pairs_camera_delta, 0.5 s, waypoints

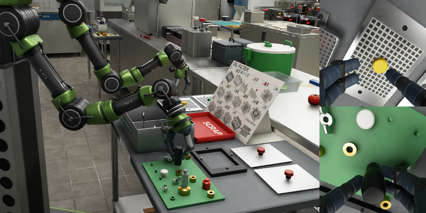R 67 168 1287, -1 94 33, -75 -23 62, 20, tips 0 -20 144, 12 17 146, -12 18 146. L 114 -75 1955, -2 94 33, 74 -21 64, 36, tips 0 27 145, 12 -26 147, -12 -26 147. Base. Camera 650, 2 -94 -33

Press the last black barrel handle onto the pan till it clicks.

R: position x=-21 y=-117 z=+61 rotation rx=+1.6 ry=-4.2 rz=+1.2 grip=-15 thumb thumb_x=+0 thumb_y=+26 thumb_z=-12 index index_x=+0 index_y=-24 index_z=-10 middle middle_x=+0 middle_y=-22 middle_z=-9 | L: position x=+0 y=+0 z=+0 rotation rx=+0.0 ry=+0.0 rz=-0.1 grip=+1 thumb thumb_x=+0 thumb_y=+0 thumb_z=+0 index index_x=+0 index_y=+0 index_z=+0 middle middle_x=+0 middle_y=+0 middle_z=+0 | base forward=+0 left=+0 turn_left=+0.0
